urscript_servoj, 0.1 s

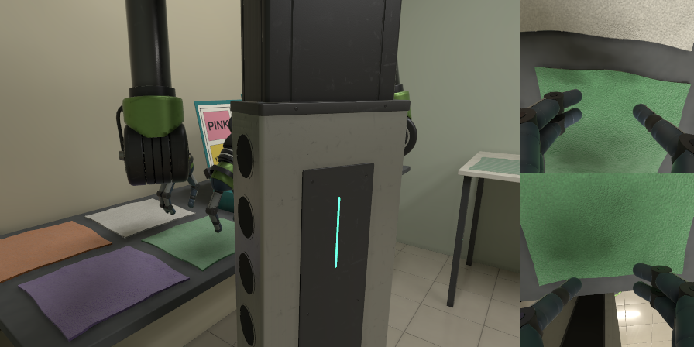R joints -52 -19 115 35 -81 114, 211 43 77, 1 -2 -100, 46 -89 2, 56, tips 0 -37 145, 12 36 146, -12 36 147. L joints -7 -16 114 32 -76 122, 386 131 77, -1 2 -100, 46 -89 -2, 56, tips 0 37 145, 12 -36 147, -12 -36 147. Torso joints 704. Base. Camera -583 299 399, 89 -38 -23, -40 -92 0
servoj([-0.9053, -0.3233, 2.0128, 0.6169, -1.4063, 1.9833]) # right
rq_move(141) # right
set_thumb([0.000, -0.037, 0.145]) # right
set_index([0.012, 0.036, 0.146]) # right
set_middle([-0.012, 0.036, 0.147]) # right
servoj([-0.1156, -0.2811, 1.9814, 0.5629, -1.3203, 2.1328]) # left
rq_move(142) # left
set_thumb([0.000, 0.037, 0.145]) # left
set_index([0.012, -0.036, 0.147]) # left
set_middle([-0.012, -0.036, 0.147]) # left
set_torso([0.704])
set_base([0.000, 0.000, 0.0000])

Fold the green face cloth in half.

servoj([-0.9074, -0.3241, 1.9216, 0.6281, -1.3268, 1.9276]) # right
set_thumb([0.000, -0.038, 0.145]) # right
set_index([0.012, 0.037, 0.146]) # right
servoj([-0.1146, -0.2822, 1.8897, 0.5787, -1.2394, 2.0777]) # left
rq_move(141) # left
set_thumb([0.000, 0.038, 0.145]) # left
set_base([0.000, 0.000, -0.0001])
